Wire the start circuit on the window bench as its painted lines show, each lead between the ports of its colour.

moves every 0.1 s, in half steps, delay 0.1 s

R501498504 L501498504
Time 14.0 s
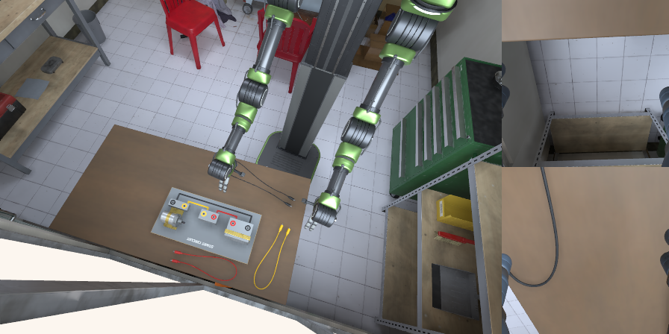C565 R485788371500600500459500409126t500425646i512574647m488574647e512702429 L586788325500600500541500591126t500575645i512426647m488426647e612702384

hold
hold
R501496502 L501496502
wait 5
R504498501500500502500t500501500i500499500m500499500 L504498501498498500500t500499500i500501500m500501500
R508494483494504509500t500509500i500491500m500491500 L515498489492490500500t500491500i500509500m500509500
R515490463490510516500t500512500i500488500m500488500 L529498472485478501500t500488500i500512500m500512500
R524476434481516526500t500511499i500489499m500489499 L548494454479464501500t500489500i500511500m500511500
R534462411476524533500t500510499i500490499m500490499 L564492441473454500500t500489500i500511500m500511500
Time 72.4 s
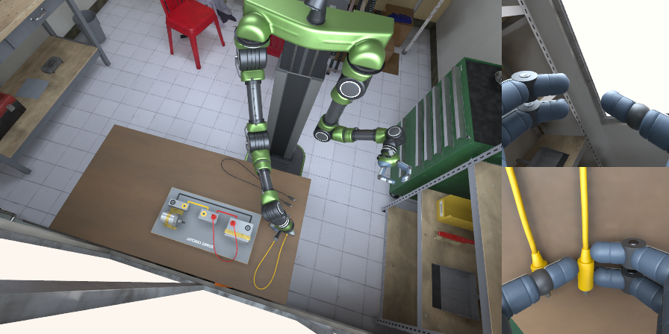C565 R549809310501600500411501546007t500487630i512511631m488512632e519756404 L668744348510488401412544486024t500521630i512480631m488480631e613786441

Rt500502498i500498498m500497498
Rt500509495i500494496m500492496
Rt500514492i500491494m500489494
R499502504t500514492i500490494m500489494
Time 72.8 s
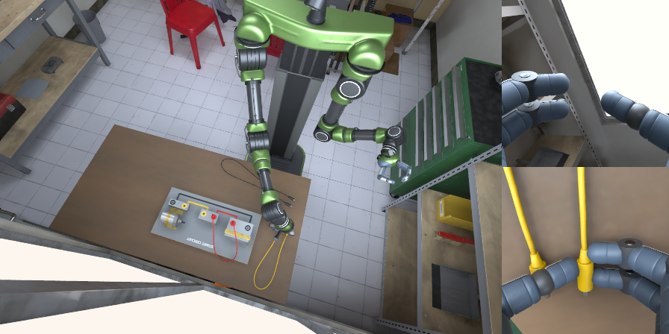C565 R549810310501600500411501546005t500488628i512510630m488511631e519756404 L668744348510488401412544486024t500521630i512480631m488480631e613786441

hold
hold
R499490504
R499476504
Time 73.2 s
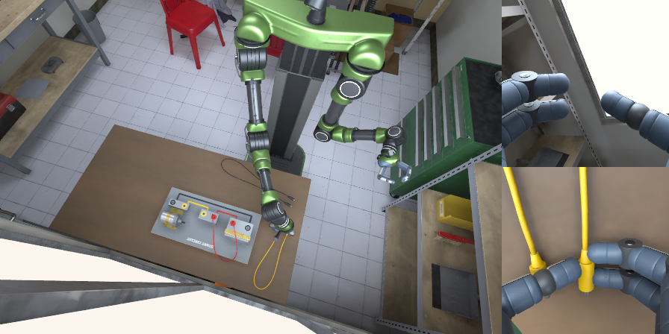C565 R549809310501600500411500546004t500489628i512510630m488511631e519756404 L668744348510488401412544486024t500521630i512480631m488480631e613786441

R499452504498498501500
R496426499495498503500
R485402484490496506500
R474384465484494508500
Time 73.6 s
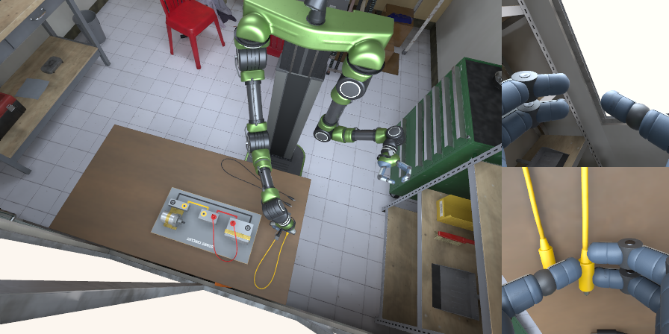C565 R548798310499600497411500545004t500489628i512510630m488511631e519756403 L668744348510488401412544486024t500521630i512480631m488480631e613786441

R458380443479492511500
R449382428477490511500
R441388420476490513500
R438392417474490512500
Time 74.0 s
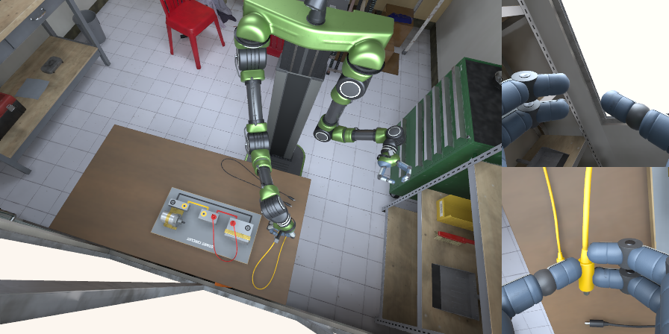C565 R540777297493598484408500540004t500489628i512510630m488511631e518747396 L668744348510488401412544486024t500521629i512480631m488480631e613786441

R433396418472488512500
R427400421472488512500
R415404428471488511500
R401408441468486513500
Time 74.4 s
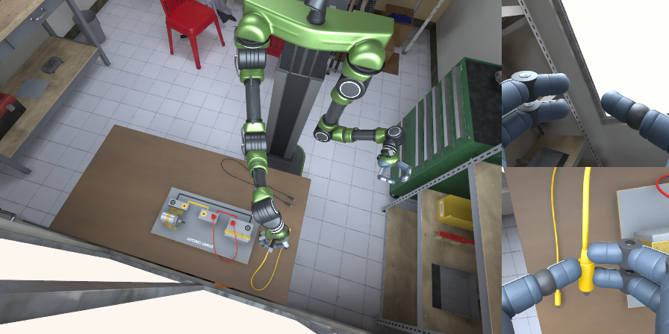C565 R527759282487593466406499533004t500489628i512510630m488511631e513735388 L668744348510488401412544486024t500521629i512480631m488480631e613786441

R386420460468486513500
R371432479466486512500
R362446500467484510500
R356460519465484510500
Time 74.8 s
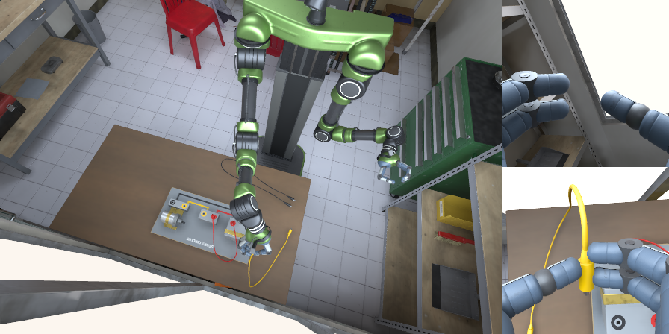C565 R505746275484583447403497524004t500489628i512510630m488511631e502735388 L668744348510488401412544486024t500521630i512480631m488480631e613786441

R355476537463482510500
R356488550461482509500
R359498563461480509500
R362506570461480509500
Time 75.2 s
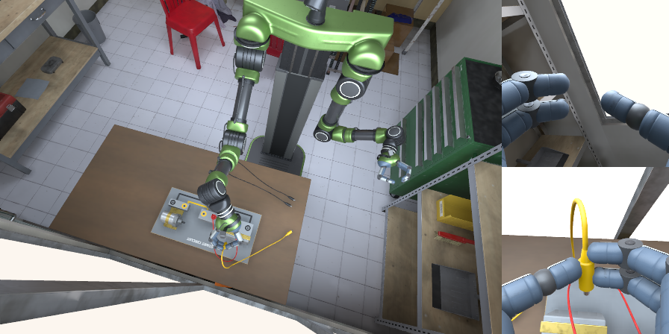C565 R479743283488567427401496514004t500489628i512510630m488511631e488747398 L668744348510488401412545486024t500521630i512480631m488480631e613786441

R370518580459478507500
R381532591458478504500
R409552604456476504500
R438570613454476503500
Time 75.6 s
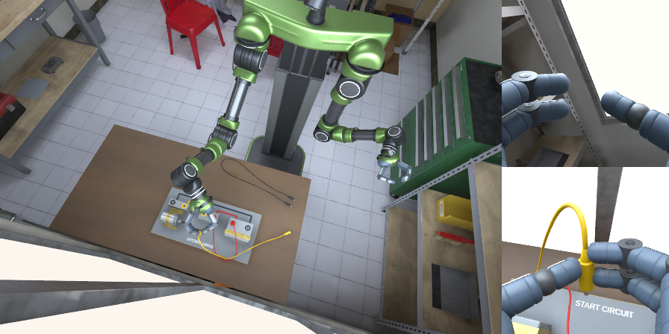C565 R458747298497546411400495501004t500489628i512510630m488511631e478761415 L668744348510488401412545486024t500521629i512480631m488480631e613786441

R474586615452474501500
R499598613453474499500
R513608598453474497500
R514612579456476496500
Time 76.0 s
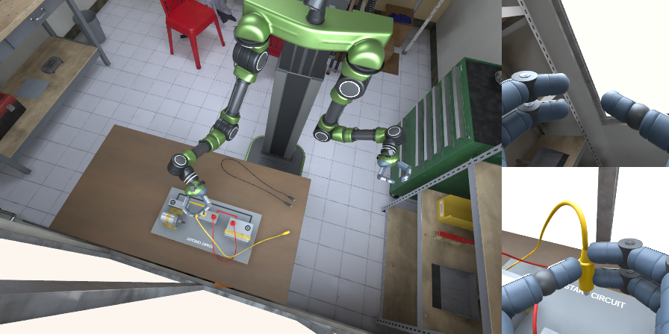C565 R456764318512518402401493486004t500489628i512510630m488511631e482775436 L668744348510488401412545486024t500521629i512480631m488480631e613786441

R509604549464480495500
R505586524474486496500
R501552506486492499500
hold
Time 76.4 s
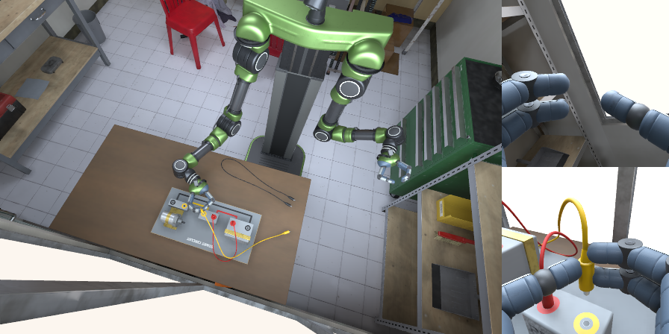C565 R457780324522500402403493478004t500489628i512510630m488511631e483777441 L668744348510488401412545486024t500521630i512480631m488480631e613786441

R501502502
R503498503500500500500
hold
R501502502
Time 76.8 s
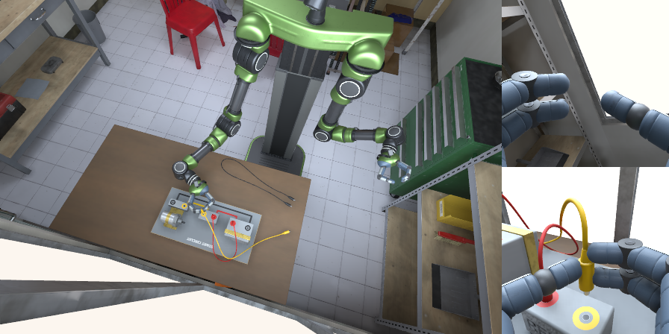C565 R457780324522499403403492478004t500489628i512510630m488511631e483777441 L668744348510488401412545486024t500521629i512480631m488480631e613786441

R501518502
R501532504502500499500
R501534504
R501526502
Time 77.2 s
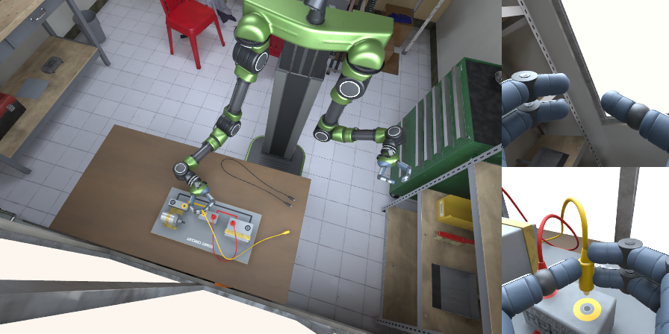C565 R457785324522500403403493478004t500489628i512510630m488511631e483777441 L668744348510488401412545486024t500521630i512480631m488480631e613786441

R501516502
R501512502
hold
hold
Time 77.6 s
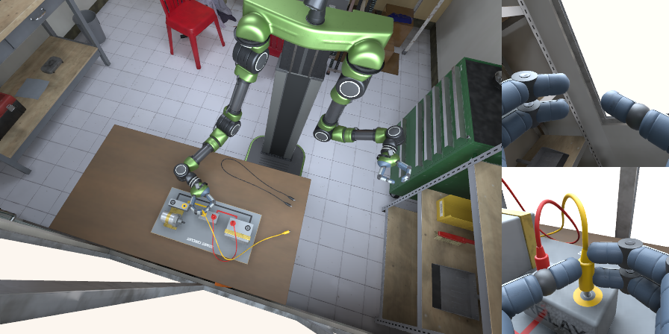C565 R457788324522500403403493478004t500489628i512510630m488511631e483777441 L668744348510488401412545486024t500521630i512480631m488480631e613786441

hold
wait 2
R502500500
hold
hold
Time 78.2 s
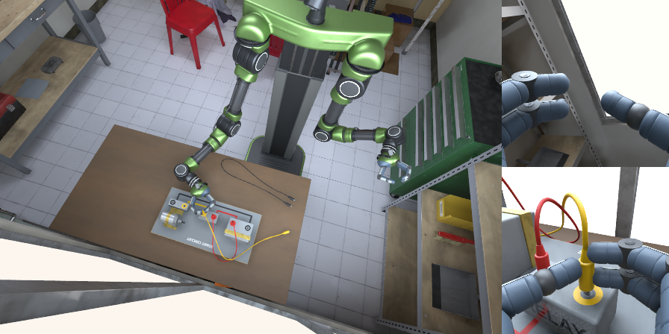C565 R457788324522500403403493478004t500489628i512510630m488511631e483777441 L668744348510488401412545486024t500521630i512480631m488480631e613786441

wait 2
R500502500
R500506500
R500510500
R501514502
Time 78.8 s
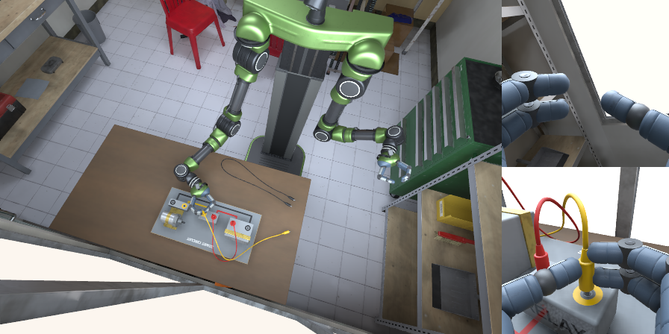C565 R457788324522500403403493478004t500489628i512510630m488512631e482777440 L668744348510488401412545486024t500521630i512480631m488480631e613786441

R501516502
R501520502
R502520500
R502516500
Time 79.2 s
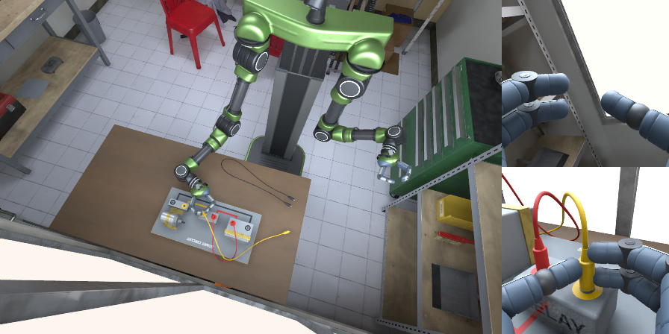C565 R457790324522500403403493478004t500489628i512510630m488512631e482776440 L668744348510488401412545486024t500521630i512480631m488480631e613786441

hold
hold
hold
R502506500
R502502500
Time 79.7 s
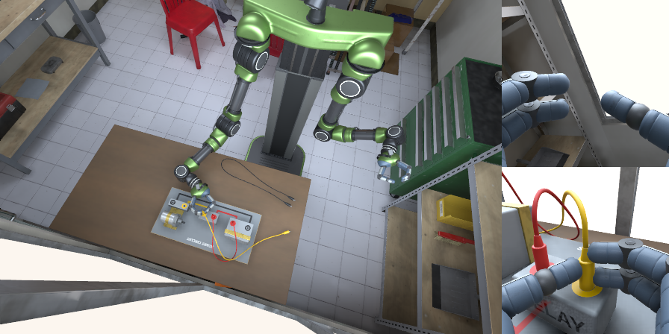C565 R457790324522500403403492478004t500489628i512510630m488512631e482776440 L668744348510488401412544486024t500521630i512480631m488480631e613786441

R502498500
R502498500
hold
R502498500
